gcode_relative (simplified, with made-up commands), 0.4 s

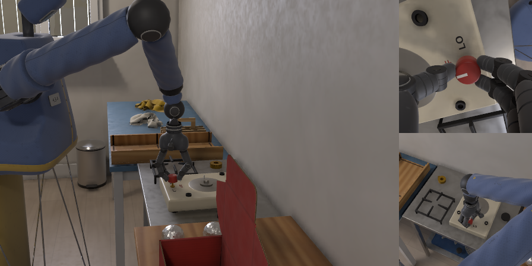R 597 -32 107, 0 1 -100, -100 10 0, 26, tips 0 -23 175, 15 25 178, -15 25 178. Camera 776 -1633 768, -5 96 -29, 100 6 3

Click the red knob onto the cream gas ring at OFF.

G91 G1 X-0.3 Y-0.2 Z-12.4 A0.0 B0.0 C0.0 S11.1
